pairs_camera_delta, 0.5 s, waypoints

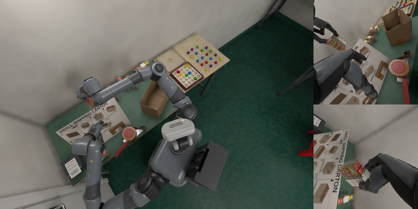R -404 -54 885, 2 5 100, -100 8 1, 32, tips 17 22 124, 26 70 125, 6 70 124, -14 43 56. L -330 177 901, 3 40 92, 3 92 -40, 96, tips 16 11 122, 29 -104 124, 6 -105 125, -13 -40 67. Base. Camera 1968, -2 -40 -92

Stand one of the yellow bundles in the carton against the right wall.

R: position x=+108 y=-28 z=+41 rotation rx=-1.2 ry=-10.8 rz=-23.8 grip=-15 thumb thumb_x=+2 thumb_y=+18 thumb_z=-4 index index_x=-1 index_y=-9 index_z=-2 middle middle_x=+0 middle_y=-8 middle_z=-3 ring ring_x=+0 ring_y=+0 ring_z=+0 | L: position x=-46 y=+83 z=+29 rotation rx=-0.6 ry=-6.5 rz=-14.8 grip=-36 thumb thumb_x=+0 thumb_y=-20 thumb_z=+2 index index_x=-2 index_y=+20 index_z=+1 middle middle_x=+0 middle_y=+23 middle_z=+0 ring ring_x=+0 ring_y=+0 ring_z=+0 | base forward=+0 left=+0 turn_left=+0.0
